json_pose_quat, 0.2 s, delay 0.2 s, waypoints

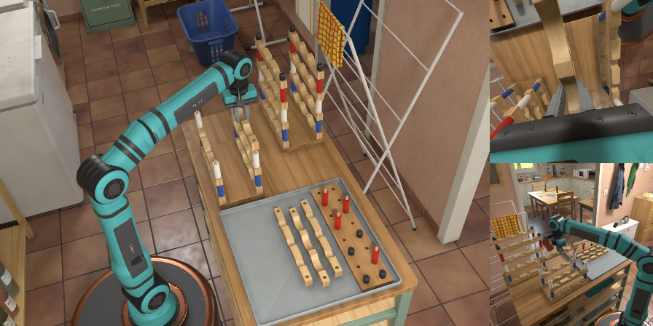R 441 396 1113, 0 -1 -100, -95 -33 0, 23. Base. Camera 610 -987 2300, -9 70 -71, 100 4 -8
{"arm": {"position": [0.441, 0.396, 1.113], "rotation": [0.002, 0.814, -0.580, 0.002], "gripper": 0.023}, "base": [0.000, 0.000, 0.000]}

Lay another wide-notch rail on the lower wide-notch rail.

{"arm": {"position": [0.441, 0.411, 1.100], "rotation": [0.000, 0.812, -0.584, 0.000], "gripper": 0.000}, "base": [0.000, 0.001, 0.000]}
